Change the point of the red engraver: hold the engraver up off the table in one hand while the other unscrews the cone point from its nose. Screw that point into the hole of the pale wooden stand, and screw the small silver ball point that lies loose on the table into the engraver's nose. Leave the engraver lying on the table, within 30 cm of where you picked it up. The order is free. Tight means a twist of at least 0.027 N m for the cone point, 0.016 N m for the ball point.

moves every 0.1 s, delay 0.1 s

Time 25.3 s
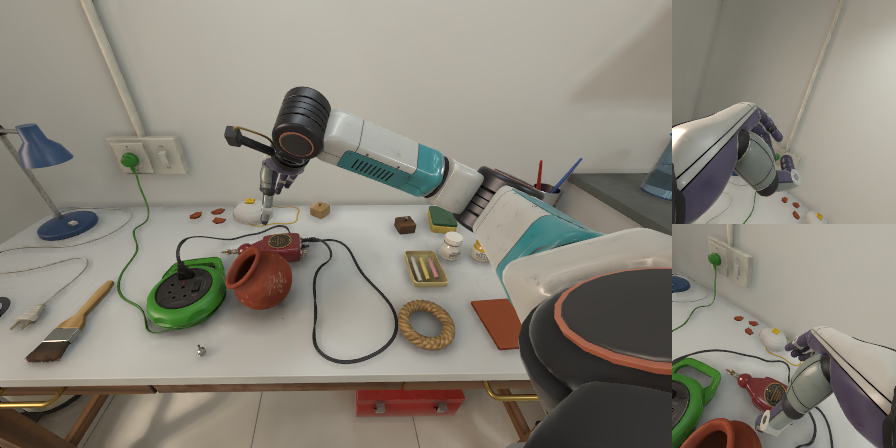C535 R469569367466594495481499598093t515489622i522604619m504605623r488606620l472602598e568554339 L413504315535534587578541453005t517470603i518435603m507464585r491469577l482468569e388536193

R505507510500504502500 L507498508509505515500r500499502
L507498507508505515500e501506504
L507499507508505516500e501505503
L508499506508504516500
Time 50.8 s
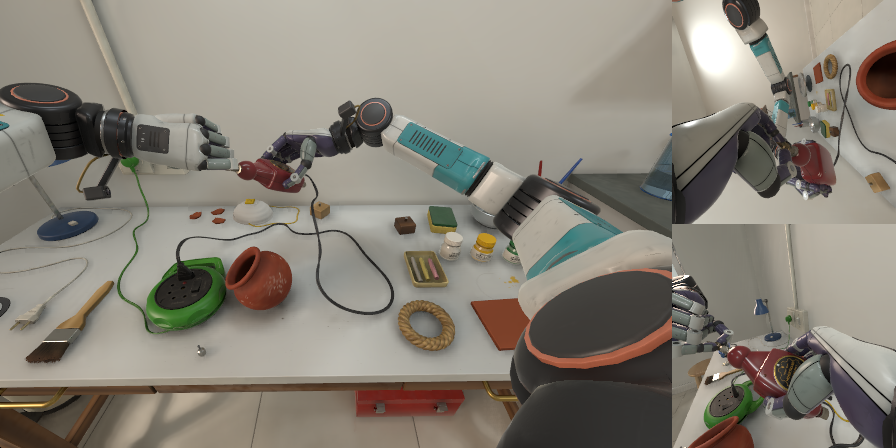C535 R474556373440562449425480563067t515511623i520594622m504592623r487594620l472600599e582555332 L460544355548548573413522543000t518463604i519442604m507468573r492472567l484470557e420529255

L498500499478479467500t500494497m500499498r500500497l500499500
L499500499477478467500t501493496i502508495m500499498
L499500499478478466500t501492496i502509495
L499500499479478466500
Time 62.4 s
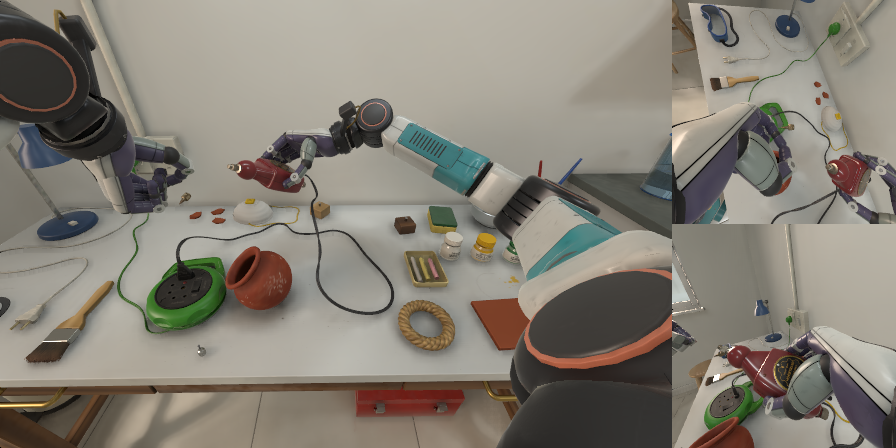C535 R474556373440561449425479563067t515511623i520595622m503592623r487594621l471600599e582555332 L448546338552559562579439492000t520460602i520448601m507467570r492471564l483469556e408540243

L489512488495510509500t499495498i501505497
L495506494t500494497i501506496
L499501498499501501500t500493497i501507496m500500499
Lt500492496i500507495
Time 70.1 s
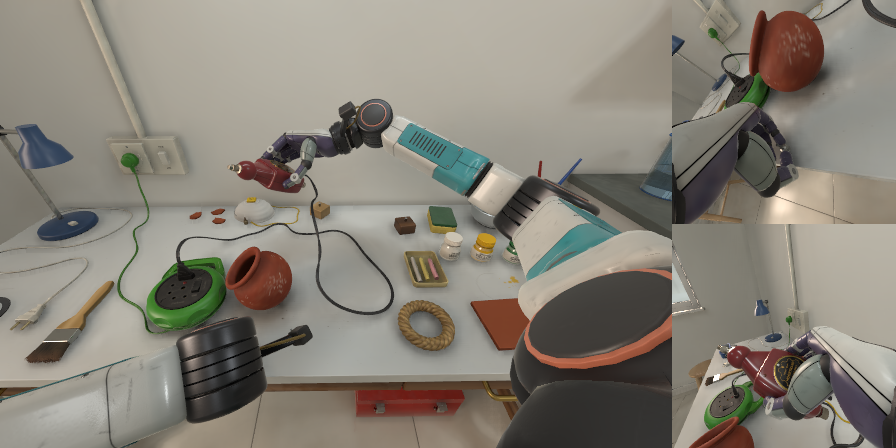C535 R474556373440561449425479563067t515511622i520594622m503592623r487594621l472599599e582555332 L466611304500600500559500420000t518466604i519443604m507464586r491469578l482468570e410556240

Lt501495497i501505497m500502496r500501496l501501496
Lt501493497i502506496l502501496
Lt500495497i501506496m500502496r500501496l502501496
Lt500494497i501508496m500502496r500501496l501500496
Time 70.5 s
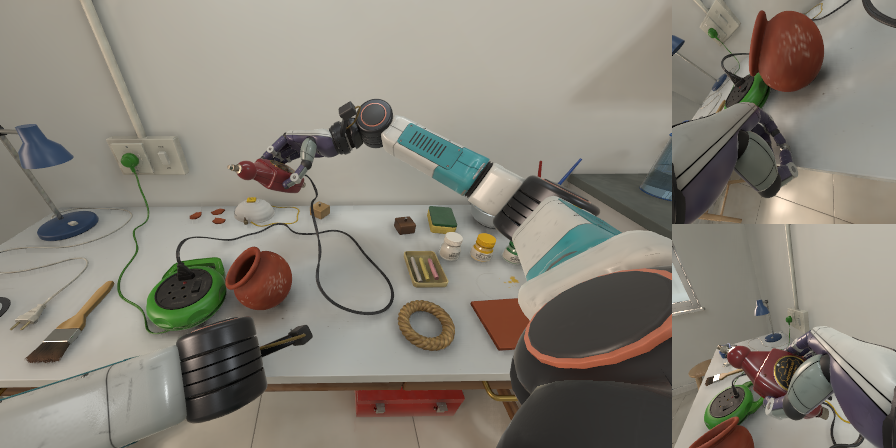C535 R474556373440561449425479563067t515511622i520594622m503592623r487594621l472599599e582555332 L466611304500600500559500420000t518464604i520443603m507466582r491470575l483469566e410556240

Lm500502496r500501496l501501496
Lm500501496r500501496l501501496
Lm500501496r500501496l501500496
L500498500m500501496r500501496l500500497
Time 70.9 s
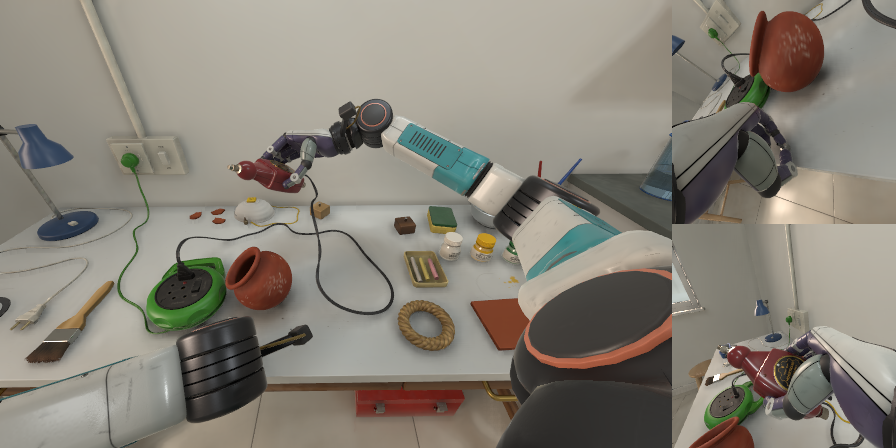C535 R474556373440562449425479563067t515511622i520594622m503592623r487594621l472599599e582555332 L466611304500600500559500420000t518464604i520443604m507467578r491471572l484470561e410556240

L499492501m500501496r500501496l500500498
L497484502m500501496r500501496l500500498e497488502
L496475504t500497497i501506496m500500496r500500496e496482502
L494467506501500499500t499499498i500504498l500499500e495481500
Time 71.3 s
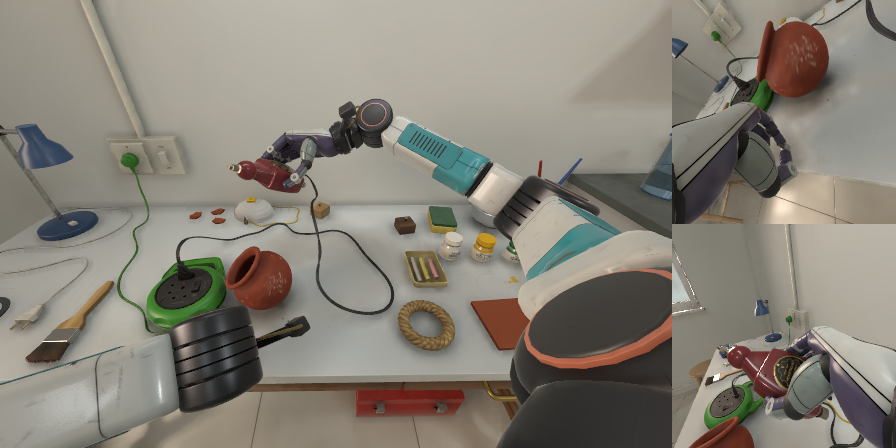C535 R474556373440561449425479563067t515511622i520594622m503592623r487594621l472599599e582555332 L465606305500600500559500420000t518464604i520443604m507468573r492472568l484470558e409553241

L493461509502498497500t500499498m500499500r500499498l500500502e494482499
L493460511503496495500m500499502l500500503e494484498
L493462514506493492500i501505497m500499503r500499500l500500503e496489497
L494466516508491490500e496494496
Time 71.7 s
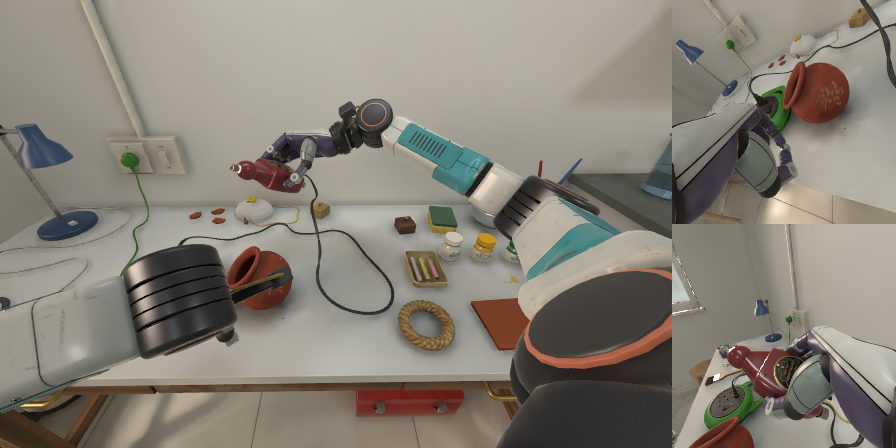C535 R474556373440561449425479563067t515511622i520594622m503592623r487594621l472599599e582555332 L462590309506600504563500422000t518464604i519443604m507467573r492471567l483469558e407546240

L495472516508490488500e497498496
L496476516509490488500
L496477515509490488500
L496477515509490488500
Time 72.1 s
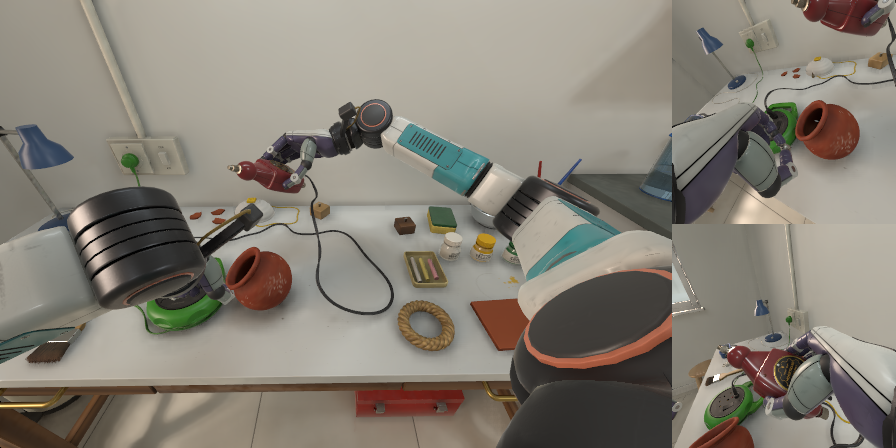C535 R474557373440561449425479563067t515511622i520594622m503592623r487594621l472599599e582555332 L460577318523595521575496434000t518464604i519443604m507467574r492471568l483469559e405545239

L496477515509490489500
L497477515509490489500
L497477515509491488500
L496477514509491488500l501500502e500501500
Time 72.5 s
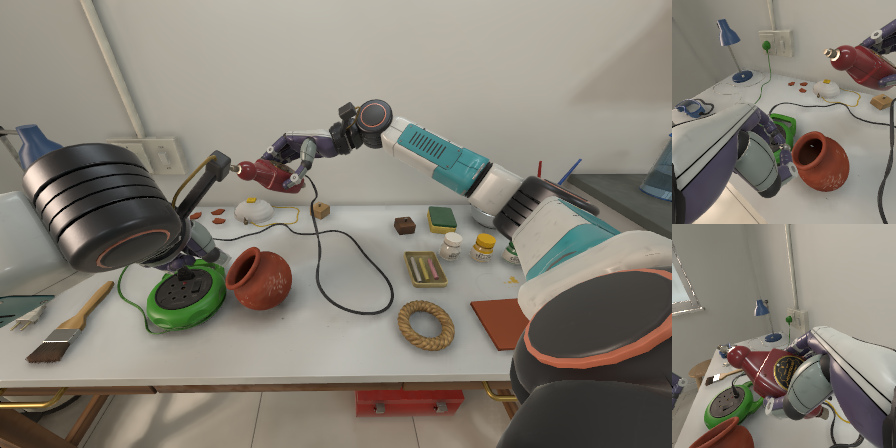C535 R474557373440561449425479563067t515511622i520594622m503592623r487594621l472599599e582555332 L459568325534587536582491443000t518464604i519443604m507467574r492471568l483469559e406546239

L495477513508490488500
L494475513508490487500t499498499
L494475512508491487500
L493475511508491487500t499497498i501506497m500500499r500500497l501500500
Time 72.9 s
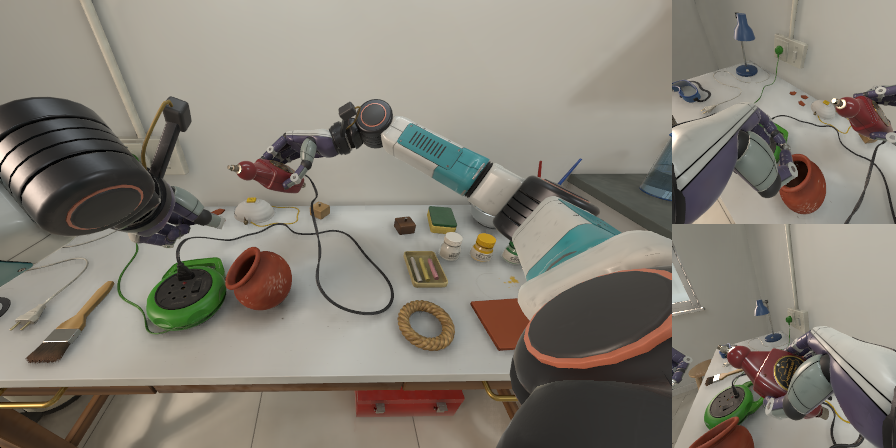C535 R474556373440561449425479563067t515511622i520594622m503592623r487594621l472599599e582555332 L456555332544573553587480455000t518464604i519443604m507467574r492471568l483469560e406548239

L492474510507491487500t500496497i501506496m500500498r500500496l501500499
L492473510507491487500t500497498i501506497e501498502
L493475512507491486500t500497497i501506496m500500498l500500499
L496478514507492487500t501496497i502507496m500500498r500500497
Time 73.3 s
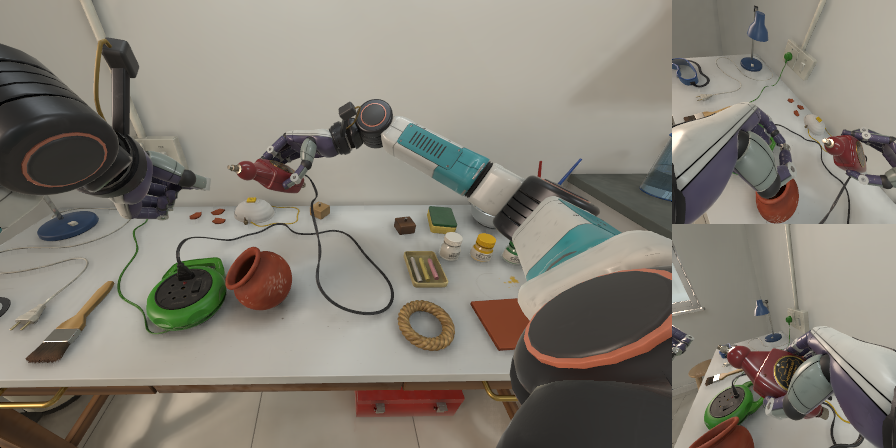C535 R474556373440562449425479563067t515511622i520594622m503592623r487594621l472599599e582555332 L453545337548559565588468464000t517464604i519443604m507467573r492471566l483469558e407548240

L502489519505494490500t501495496
L509499523503496494500t500496497i501507496m500500498l501500500
L511505519502497497500t500495497
L509506512t500496497
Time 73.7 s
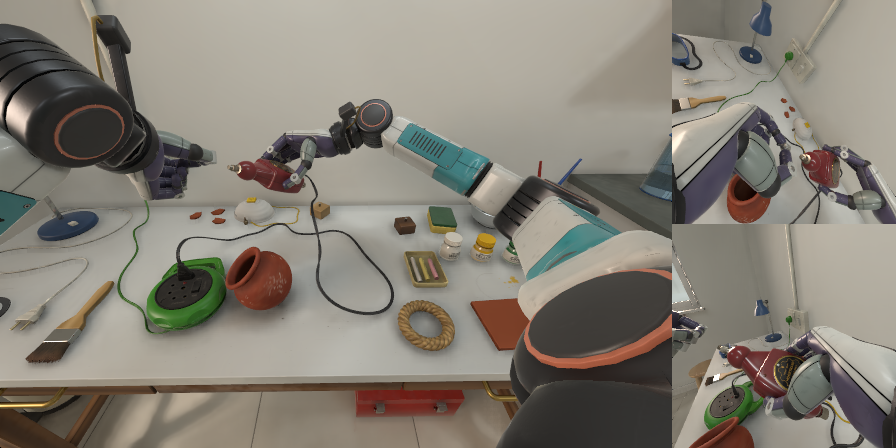C535 R474556373440562449425479563067t515511622i520594622m503592623r487594621l472599599e582555332 L455541346550548572585459468000t518464604i519443604m507467571r492471565l483469557e411549245

L504503505t500497497
L501500501t500499498i501504498m500500501
Lm500500503r499500500l501500502
Lr499500501l501500503
